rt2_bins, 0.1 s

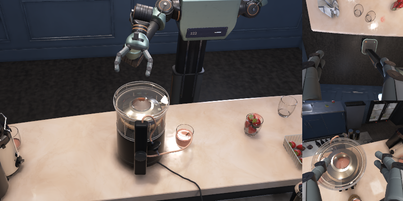R 617 -459 406, 71 -25 -66, -26 -96 9, 102, tips 0 -60 145, 12 59 147, -12 59 147. L 324 497 517, 0 0 -100, 0 -100 0, 126, tips 0 75 145, 12 -74 147, -12 -74 147. Camera 1631 -563 1119, -75 14 -65, 15 99 4

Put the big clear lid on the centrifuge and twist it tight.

1 128 128 128 128 128 128 48 128 128 128 128 128 128 128 128 128 128 128 128 128 128 128 0 128 128 128 128 128 128 128 128 128
